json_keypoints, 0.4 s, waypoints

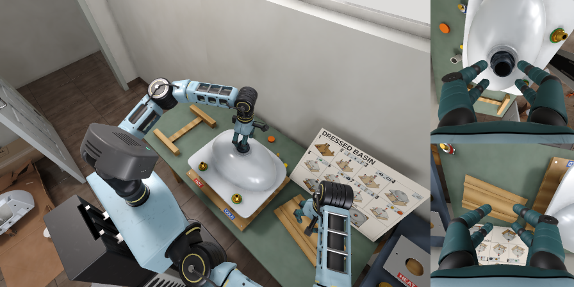R 420 -368 251, 0 0 -100, -14 99 0, 33, tips 18 -25 131, 19 25 131, -19 24 131, -19 -25 131. L 493 1 293, 0 0 -100, -94 -34 0, 47, tips 19 32 131, 19 -31 131, -19 -32 131, -19 32 131. Base. Camera 82 -343 1013, 35 47 -81, 73 -68 -7
{"right": {"points": [419.9, -368.0, 371.2, 423.8, -394.6, 251.3, 416.1, -341.8, 251.2], "thumb": [18.1, -24.7, 131.4], "index": [18.6, 24.9, 131.1], "middle": [-18.6, 24.5, 131.2], "ring": [-18.6, -24.9, 130.8]}, "left": {"points": [492.5, 1.1, 412.6, 461.5, -10.3, 292.5, 524.4, 12.6, 292.7], "thumb": [18.9, 31.7, 130.6], "index": [18.6, -31.4, 131.0], "middle": [-18.6, -31.8, 131.0], "ring": [-18.6, 31.6, 131.3]}, "base": [0.0, 0.0, 0.000]}

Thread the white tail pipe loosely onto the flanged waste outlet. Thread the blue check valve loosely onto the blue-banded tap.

{"right": {"points": [419.8, -367.9, 371.3, 423.8, -394.9, 251.4, 416.0, -341.7, 251.2], "thumb": [18.1, -24.9, 131.4], "index": [18.6, 25.1, 131.2], "middle": [-18.6, 24.8, 131.3], "ring": [-18.6, -24.6, 131.1]}, "left": {"points": [492.2, 0.8, 422.1, 460.6, -10.4, 302.1, 524.0, 12.6, 302.2], "thumb": [18.9, 31.8, 130.6], "index": [18.6, -31.6, 131.1], "middle": [-18.6, -32.0, 131.0], "ring": [-18.6, 31.4, 131.2]}, "base": [-0.1, 0.0, 0.000]}
